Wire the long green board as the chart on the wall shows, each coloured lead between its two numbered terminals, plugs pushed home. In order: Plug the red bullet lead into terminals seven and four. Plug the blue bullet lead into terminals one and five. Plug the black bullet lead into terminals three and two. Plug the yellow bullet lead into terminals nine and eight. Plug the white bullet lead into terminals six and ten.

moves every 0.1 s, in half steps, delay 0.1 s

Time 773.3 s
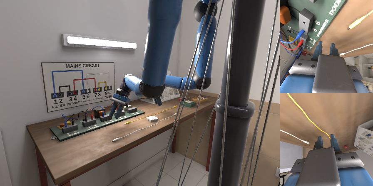C513 R543586518537585537451484586028e591535458 L468587452460584464585519451028e516531397

R590506564507484473500 L540506520474516503500
R590506564507482471500 L542508517472516503500
R590506564507482471500 L544508517472518505500
R585508563507482473500 L546508517472516505500
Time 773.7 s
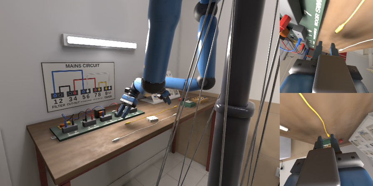C513 R563588532549575545438492578028e594534453 L477589456452574453577510437028e518528406

R581510559507484475500 L544508515474514503500
R566508549506488479500 L536508512480512502500
R548504535504490483500 L525506509486510502500
R524502517 L513502505
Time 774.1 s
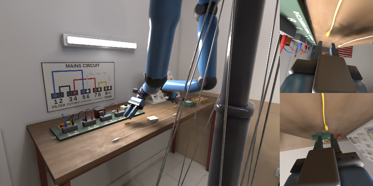C513 R577589543555565553430500572028e594534451 L485591459445564447570501429028e521524416

L502500500498500500500
L500500498
hold
hold
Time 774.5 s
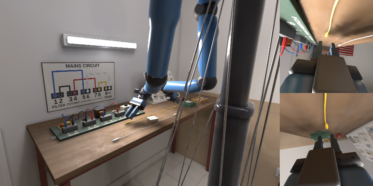C513 R578590543555564554430500571028e594534450 L485591459445564446570500429028e521524416

hold
R502500502
R502500502
R500500502
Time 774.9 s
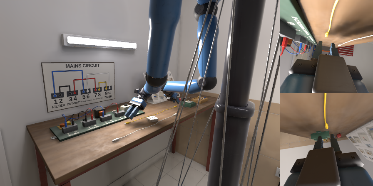C513 R579590543555564554430500571028e594534450 L486591459445564446570500429028e521524416

hold
hold
hold
R498516502500502500500 L498510502500504500500
R495532507500504500500 L496522502500506498500
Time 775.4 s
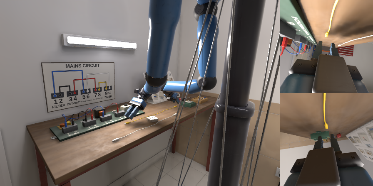C513 R578590544555564554430500572028e593534451 L485591459445564446570500429028e521524416

R495532507500504500500 L496526502500504498500
R498528502 L496526502
R500524500500502500500 L498524500502502500500
R500518500 L500520500
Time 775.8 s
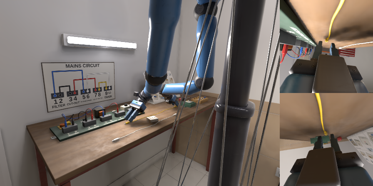C513 R578597545556564552432500573028e591534454 L485597459444564448568500427028e521522419

R500510500
hold
hold
hold
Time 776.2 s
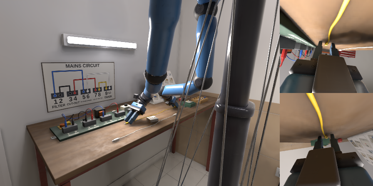C513 R578599545557564552432500574028e591534455 L485599459444565449568500426028e521522420

hold
R500504498500500500472 L500502500500500500472
hold
hold
R502504500498500502500
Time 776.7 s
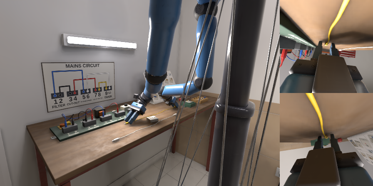C513 R578599545557563553432500574028e591534455 L485599459444564448568500426028e521521420

L500502502500500500500
hold
R498500502 L498498502
R494478499500500502500 L500478504502500500500
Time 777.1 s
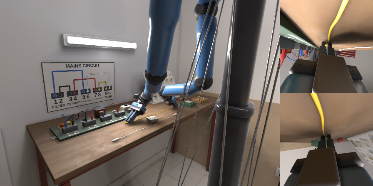C513 R578599544557564552432500574009e591535455 L485599459444564448568500426009e521521420

R489456493500502504500 L503456506508498499500
R482450482500508514500 L501454506518494498500
R475454473496514523500 L496460504528488497500
R469456471497516527500 L494464505532486494500
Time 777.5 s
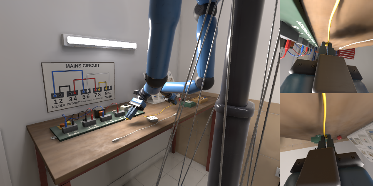C513 R574590542554568550436495576009e593534452 L485591461446570453570506429009e521527410

R467460472497516528500 L495466507532486494500
R466462468495518529500 L497464508532486494500
R464462466495518529500 L501464506532486494500
R462462462495516531500 L504464504532484494500
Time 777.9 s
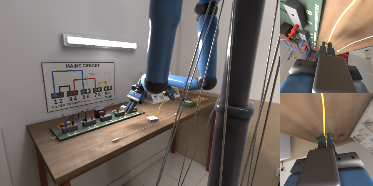C513 R567581535543580541448485584009e595534451 L484583462454583467578520440009e520530401

R459462458495516531500 L504464502532484494500
R457464457495518531500 L506464501531484492500
R453466455495518531500 L508464501531482492500
R451468455495518531500 L508466503529482493500
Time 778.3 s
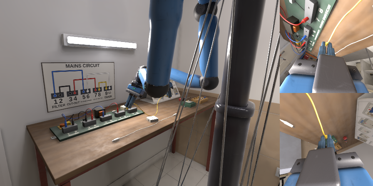C513 R559574527530589535462478590009e597534450 L485575463461590482585528454009e520532395

R449472455495518531500 L506470503529482493500
R445474456495518531500 L507472505531482492500
R443476456496518533500 L509474505531482492500
R441482456496518533500 L507476505529482491500
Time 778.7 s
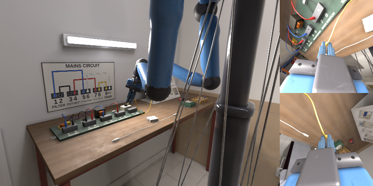C513 R546566515510595529483473595009e599533450 L487568464468595501592532477009e521534387

R439486457496518533500 L505480508529482491500
R437490459496518533500 L501484512529482493500
R434494463496518533500 L500490514529482493500
R430498468496518533500 L498496516529482491500
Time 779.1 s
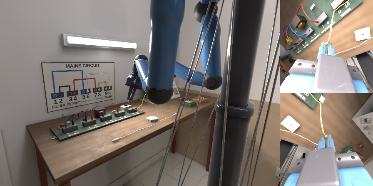C513 R534563507493596526500474597009e602533450 L488564465472595516595529494009e521534382

R430504472496518533500 L494500521529480491500
R429512476496518533500 L489506523529480493500
R425516480496518533500 L485512528529482493500
R422522487496518533500 L479520532529482493500
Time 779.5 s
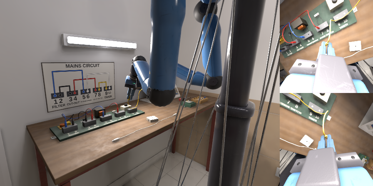C513 R517565500471592525521481596009e603533453 L486564471474590535596521517009e522535376

R421530493496518533500 L476526537529480493500
R420538501496518533500 L471534544529480491500
R420542507496518533500 L465542548527482491500
R427546510497516530500 L465546546525484493500
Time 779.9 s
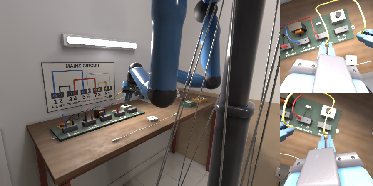C513 R502571498456585527536490593009e601533455 L481570478474583549594510533009e522535375

R439548509499512524500 L468548540522486496500
R460546506498508516500 L479546527514492496500
R482540504499504508500 L491538511508496499500
R496524502 L498522502
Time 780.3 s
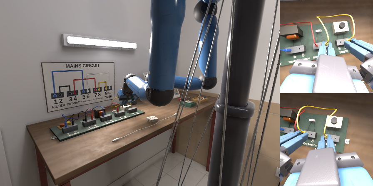C513 R488581500444577530546499589009e597534457 L474580487472576558590500543009e521535378

R500508500 L502508500
hold
hold
hold
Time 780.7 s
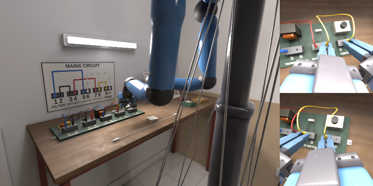C513 R488584500443577530546500589009e597534457 L474583487471575559590500544009e521535378

hold
hold
hold
hold
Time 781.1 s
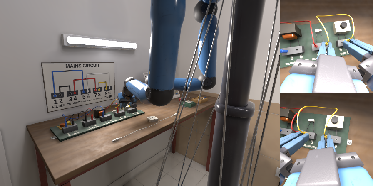C513 R488584500443577530546500589009e597534457 L474583487471575559590500544009e521535378

L500504500
R502504500 L500508498
R502508500 L500510498
R500510500 L500512500
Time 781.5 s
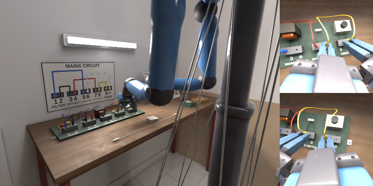C513 R488585500443577530546500589009e597534457 L474585487471575559590500544009e521535378

R500514500 L500516500
R500520500 L500520500
R500526500 L500526498
R502532500 L500532498
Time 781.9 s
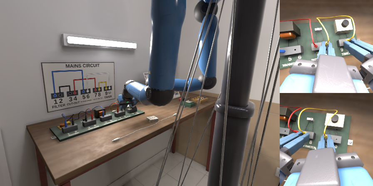C513 R488587500442576531547499589009e597534457 L474587487471574560590500544009e521534379

R502530500 L500532498
R500520500 L500522500
R502508500 L500508498
R502498500 L500498498
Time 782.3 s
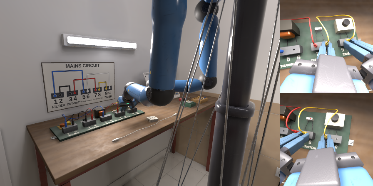C513 R488588500442575531547499588009e597534457 L474588487470574561590500544009e521534379

R500496500 L500496498
hold
hold
R502494500500502502519 L500496500500500500519
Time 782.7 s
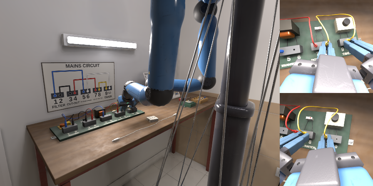C513 R488588500443577530546500589009e596534457 L474588487472575559590500544009e521535379

hold
hold
hold
R500496498
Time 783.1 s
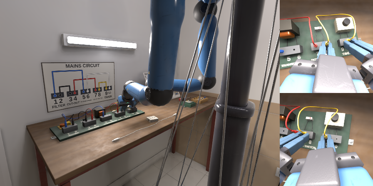C513 R488588500443576530547500588017e597534457 L474588487472576559590499544016e521535379

R502502498
R511494495502498498500 L505494487
R529482487 L513482470498502500500
R542484483501494490500 L515482458490506503500
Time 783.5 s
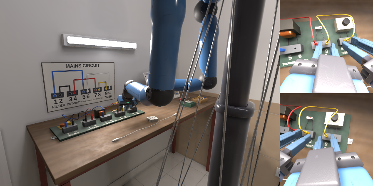C513 R491586499444577530546499589028e600534456 L475586484472576559590500543028e522535376

R547494487504486479500 L511494453481512506500
R547502493505482473500 L505502453473518507500
R546508497505482471500 L501506456471520507500
R544508501507482471500 L499508456471518507500
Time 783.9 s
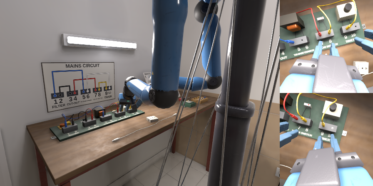C513 R501586497455585527534488593028e603533454 L477586474474584548595511530028e523535372

R544506499507480471500 L499506456471518507500
R546504497507480469500 L501504456471520507500
R548502497507482469500 L501502454471520507500
R546502497507482471500 L501502454471518507500
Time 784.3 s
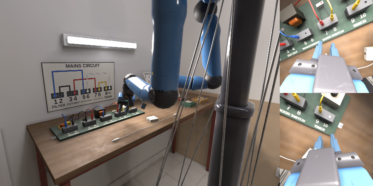C513 R510587497469591526518479596028e604533454 L477587465475591534597521515028e524535372

R546502499507480471500 L501500454471518507500
R546502499507480471500 L501500456471518507500
R546500499507482471500 L499502456469518510500
R546500499507482469500 L499500454469520510500
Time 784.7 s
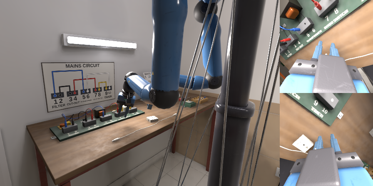C513 R521587496486595528498472596028e605533454 L477587455474595516596527495028e524535372

R548500499507480469500 L499498454471520507500
R548500499507480471500 L499500454471518507500
R546500499507482471500 L499500454471518507500
R544498501507482471500 L499500454471518507500
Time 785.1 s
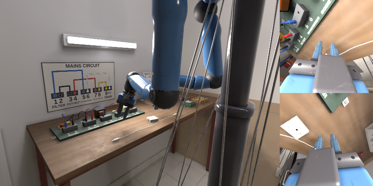C513 R531587496503595532477469592028e606532454 L477587444469595498592530474028e524535371

R544500501507480471500 L499498456471520507500
R546500501507480469500 L499500456471520507500
R546500501507482469500 L499500456471518509500
R546502501507482471500 L499502454471518509500
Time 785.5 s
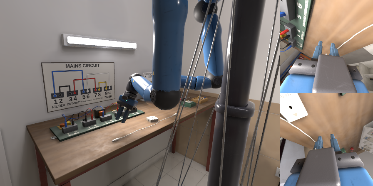C513 R543587496521589540454473585028e608532455 L477587433461590481584526452028e525535368

R546502501507480471500 L499502454471518507500
R546502499507480471500 L497502456471520507500
R544504499507482471500 L497504456471520507500
R544506501507482471500 L497506456471518507500
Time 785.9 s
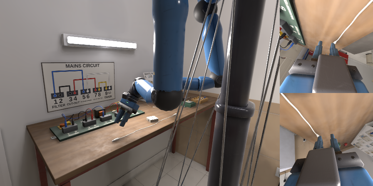C513 R552587496532582547439480576028e611531456 L476587424453583469575519437028e525534366

R544508501505480471500 L497506456471518509500
R544508501505482471500 L497508458471520509500
R542510501507482471500 L499510458473520507500
R536510502507484475500 L498508464477516507500
